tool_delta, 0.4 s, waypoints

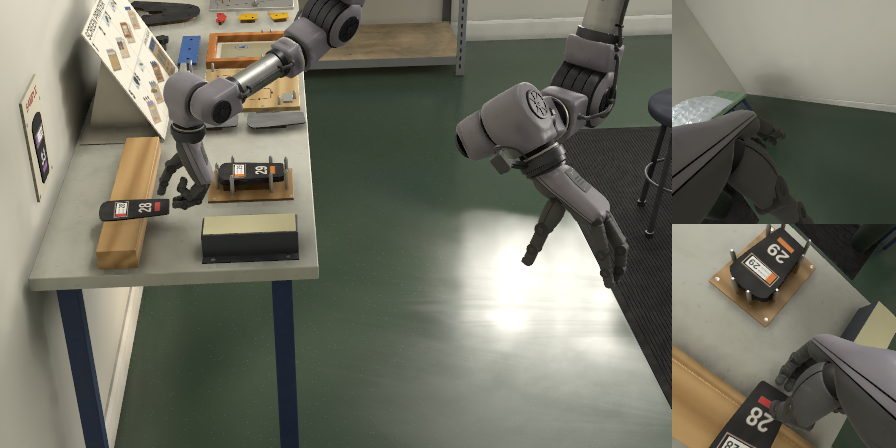R -334 973 1732, -67 74 -7, 74 67 7, 20, tips 15 29 124, 22 64 125, 5 64 125, -11 40 66, -27 38 60. L 311 782 1176, -7 98 -19, -88 4 48, 96, tips 15 12 123, 26 -105 124, 5 -106 125, -16 -106 122, -40 -102 103. Base. Camera 1040, -1 52 86, 100 1 0

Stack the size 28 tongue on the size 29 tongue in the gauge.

R500506522t500500500i500499500m500499500r500500500l500500500 L500500500 B500500500
